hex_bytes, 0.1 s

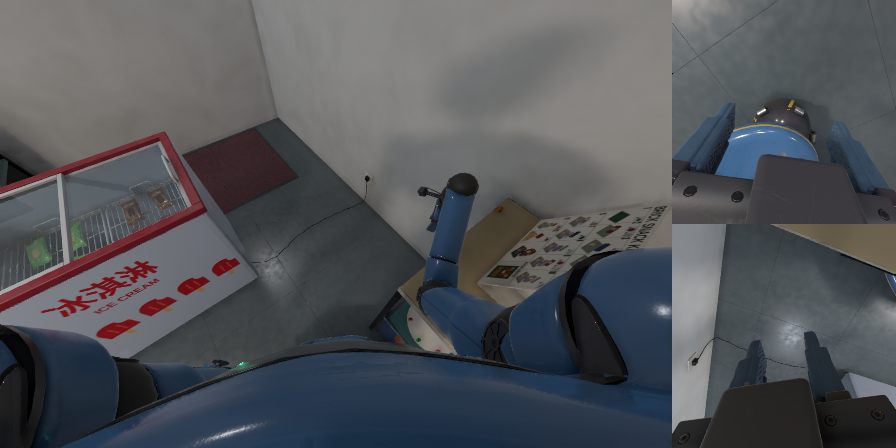R 358 692 453, 1 100 10, -41 9 -91, 40. L -459 1080 -31, 0 100 0, 6 0 100, 94. Base. Camera 1582, 0 84 54, 100 0 0

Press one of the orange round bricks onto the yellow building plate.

8C96D27EB7FF7C299291D800800800800800800000800800800
